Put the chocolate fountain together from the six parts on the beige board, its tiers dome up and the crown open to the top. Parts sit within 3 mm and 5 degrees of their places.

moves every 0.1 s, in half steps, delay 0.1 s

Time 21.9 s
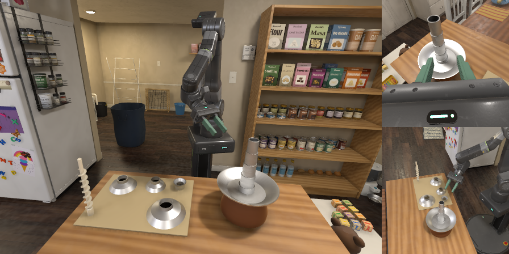C521 R530569419551550430419500441047e530468515

R404476536500522500500
R400478526502520501500
R395484515502520501500
R392490505500522500500
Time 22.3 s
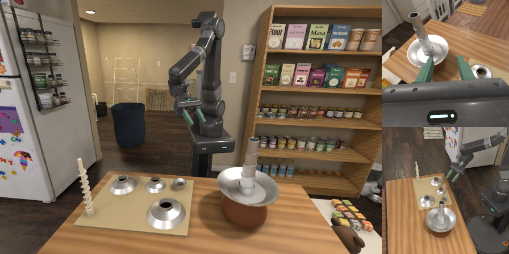C521 R508564428540550423411501454047e530467522

R392498495500522500500
R391506487500522503500
R394510479500520503500
R394514475500520500500
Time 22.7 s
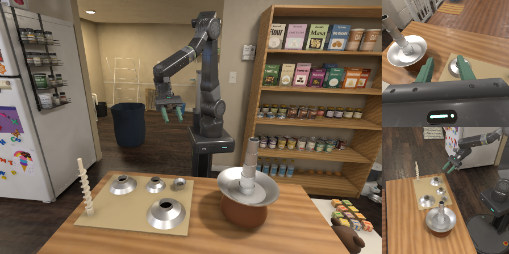C521 R484563427527550418405500469047e522469518

R395518471500522500500
R399520466500522500500
R403522464499522502500
R404526462499522502500
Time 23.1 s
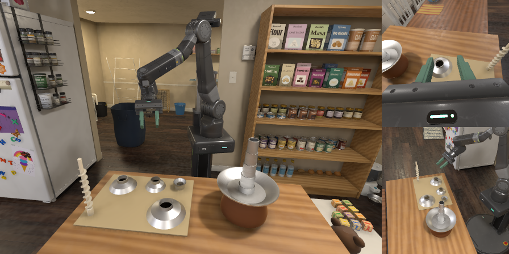C521 R461567421515550415401501483047e510473510

R403528459500522500500
R405528458500522500500
R409530456499520502500
R410532454499516502500
